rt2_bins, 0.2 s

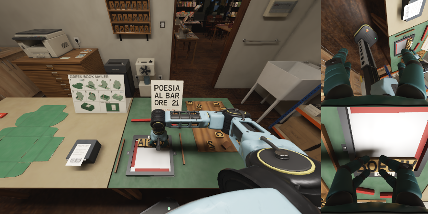R 397 -152 75, 1 -1 -100, 43 90 -1, 19, tips 19 -18 131, 19 18 131, -19 18 131, -19 -18 131. L 245 432 350, 0 -39 -92, 72 -64 27, 112, tips 19 66 131, 19 -66 131, -19 -66 131, -19 66 131. Base. Camera 127 -34 655, 65 -30 -70, -42 -91 0

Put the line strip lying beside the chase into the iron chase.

0 100 92 128 128 128 128 237 128 129 127 128 124 127 128 124 127 128 132 127 128 128 128 128 128 128 0 128 128 128 128 128 128 128 128 128 128 128 128 128 128 128
